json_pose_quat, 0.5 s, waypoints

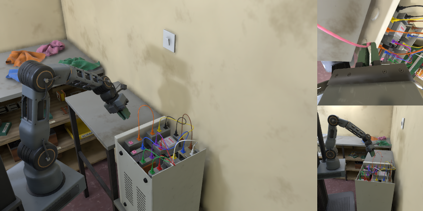R 476 -98 126, 28 -46 -84, 26 -81 53, 9. Camera -425 -899 968, 69 47 -55, 57 -82 1
{"arm": {"position": [0.476, -0.098, 0.126], "rotation": [0.260, 0.946, 0.167, 0.103], "gripper": 0.009}}

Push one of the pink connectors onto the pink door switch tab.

{"arm": {"position": [0.418, -0.161, 0.118], "rotation": [0.105, 0.971, -0.072, 0.200], "gripper": 0.000}}
